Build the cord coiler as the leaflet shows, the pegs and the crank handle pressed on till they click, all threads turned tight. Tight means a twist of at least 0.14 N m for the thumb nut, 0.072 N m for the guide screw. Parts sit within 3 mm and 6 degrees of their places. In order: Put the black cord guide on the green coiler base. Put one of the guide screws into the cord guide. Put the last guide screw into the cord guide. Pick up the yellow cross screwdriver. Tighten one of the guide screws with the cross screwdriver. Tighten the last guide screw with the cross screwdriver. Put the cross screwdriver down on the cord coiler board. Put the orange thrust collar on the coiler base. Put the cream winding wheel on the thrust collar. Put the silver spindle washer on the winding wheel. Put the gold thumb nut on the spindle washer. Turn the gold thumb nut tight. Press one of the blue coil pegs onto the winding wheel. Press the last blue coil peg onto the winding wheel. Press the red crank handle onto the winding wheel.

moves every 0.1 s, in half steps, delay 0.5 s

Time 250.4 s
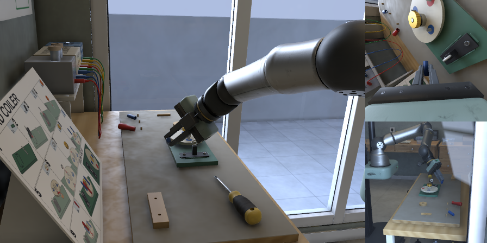C519 R494588469437570533553570452013e558515370

R509494510478526513500e503474516
R509494512478526513500
R510494512480526514500
R509494512480526514500
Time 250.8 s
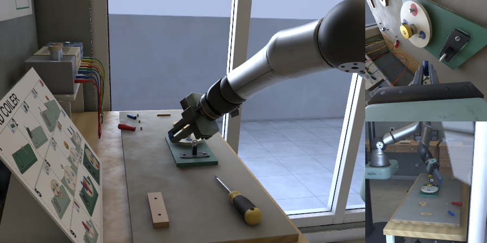C519 R496587472437569535533565432013e559508373

R509492512480526514500
R510492512480526514500
R509494510478526513500
R509494512478526513500e506478519
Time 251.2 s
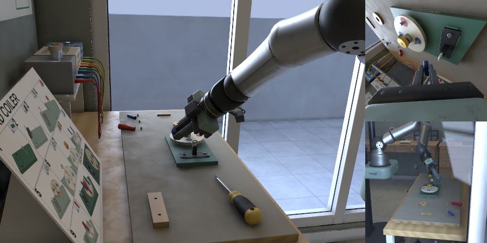C519 R498585474437568537511555417013e560502377

R509494512479524516500e505482517
R509494512479524516500e506478519
R510494512479526516500e508476520
R509494510479526516500e510476520
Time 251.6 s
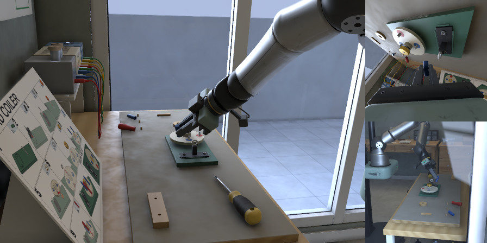C519 R500584477437567539487541409013e561495382

R509494512480526514500e510478520
R510494514480524514500
R514502515483520513500
R518510521488514510500
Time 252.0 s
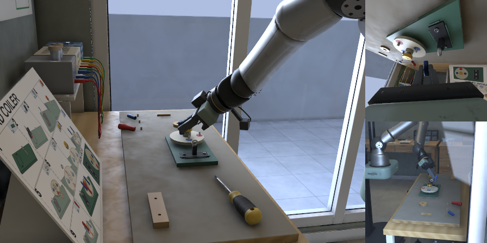C519 R502583480436566541465523409013e563490386

R516514521494508506500
R515514518
hold
R503502503500500500500
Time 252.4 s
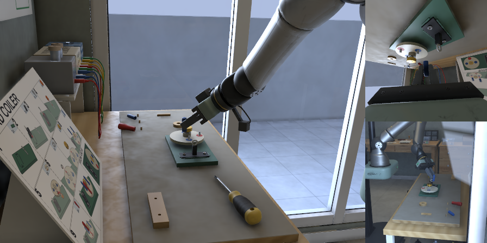C519 R505582483437565543447505415013e564486391

hold
hold
R500504500
R500508500
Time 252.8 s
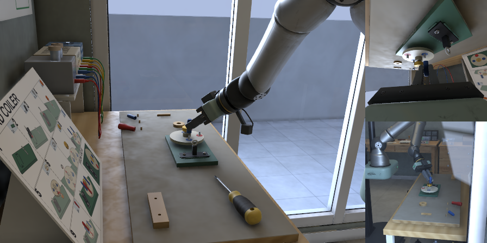C519 R508584486437564543444501417013e562488394

R500510500
R501512498
R501514498
R500514500
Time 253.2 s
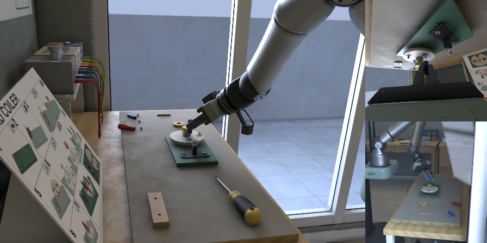C519 R508585486437564543444500417013e561488394

R500512500
hold
R500508500
hold
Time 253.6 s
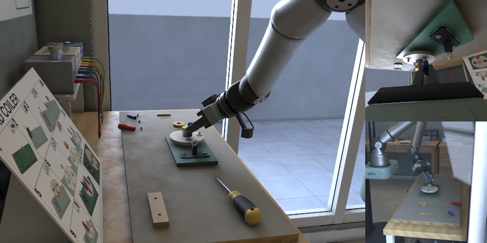C519 R508587486437564543444500417013e560491394

hold
hold
hold
R500508500
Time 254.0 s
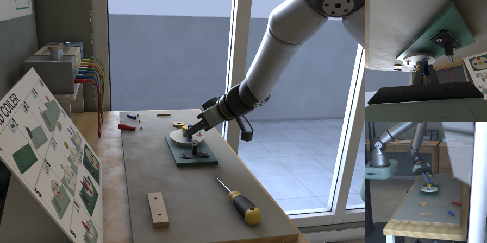C519 R508589486436564543444500417013e559492394

R500512500e491512495
R500516500
R500518500
R500522500
hold
R500518500
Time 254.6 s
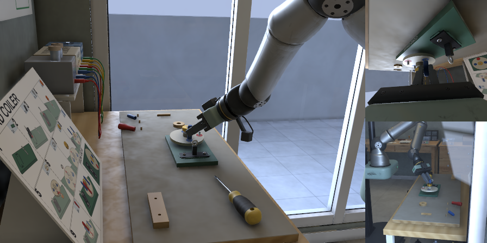C519 R508589486436564543444500417013e558493393

hold
hold
R500514500
R500510500
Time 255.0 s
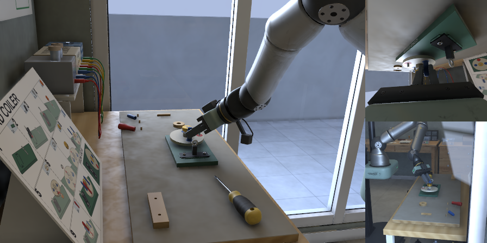C519 R508590486436563544444500417013e557495392

R500504500
R500498500
R500494500
R500492500
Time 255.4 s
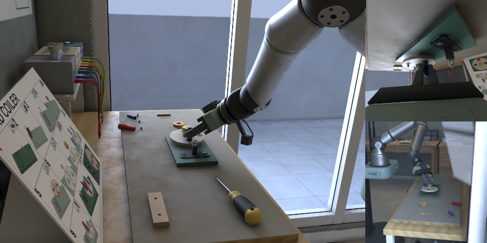C519 R508590486435562544444500417013e557495392

hold
hold
hold
R501502498
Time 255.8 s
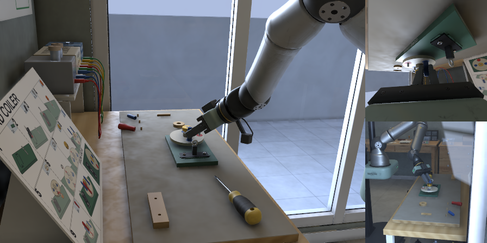C519 R508590486437564543444501417013e558493394

R501504498500500500510
R501504498500500500508
R500502500
hold
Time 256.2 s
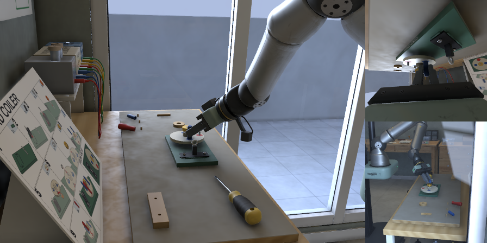C519 R508589486437565543444500417013e558492394

hold
hold
R500490500
R500478500
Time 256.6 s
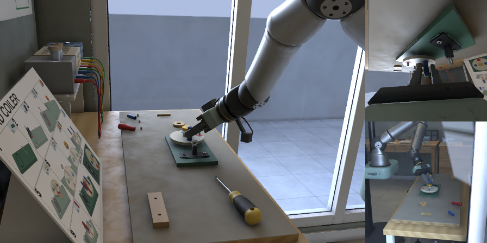C519 R508590486437564543444500417021e558493394

R500464500e523470500
R500454500e532462501
R500460500
R500474500
R500486500
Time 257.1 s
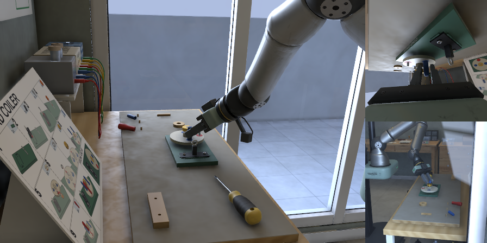C519 R508588486437564543444500417021e560490394

hold
hold
hold
B500498500
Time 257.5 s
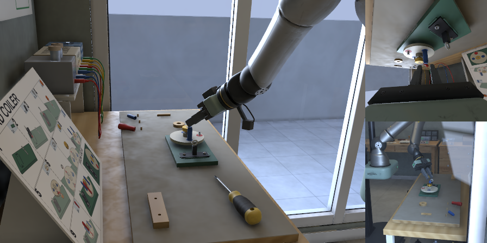C519 R508580486437564543444500417021e566483395

B500491500
B500482500
B500472500
B500463500
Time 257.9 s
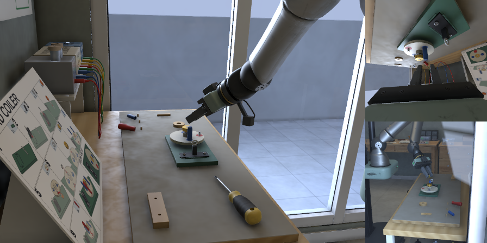C519 R508579486437564543444500417021e566482395

B499455500
B499449500
B500444500
B500439500
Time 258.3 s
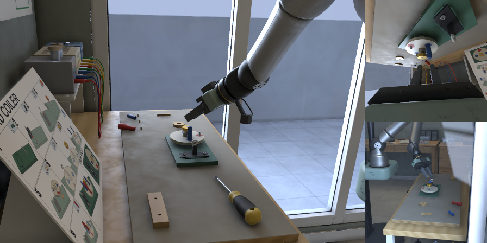C519 R507579493437564543444501417021e565482402

B500435500
B499434500
B499434500
R500500500 B500435500
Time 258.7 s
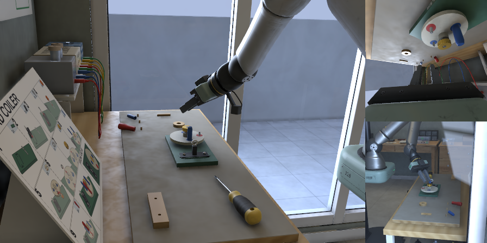C519 R502579515437564543444501417021e560482424

B500436500
B500440500
B499446500
B499452500
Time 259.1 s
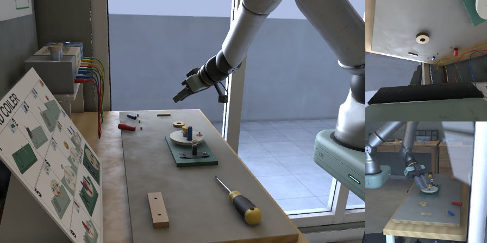C519 R497579544437564543444500417021e555482453

B500458500
B500466500
B500475500
B500485500
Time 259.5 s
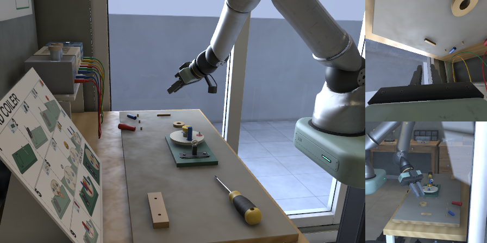C519 R491579571437565543444500417021e549483480

B500494500
hold
hold
hold
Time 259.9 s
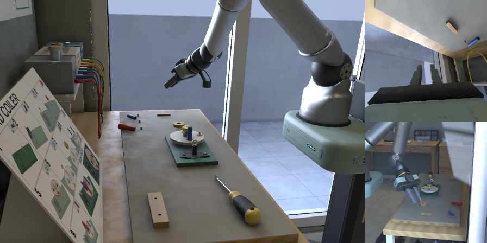C519 R488579586437564543444500417021e546483495

hold
R501494498501498498500
R499490496501496496503
R496490494503492491500
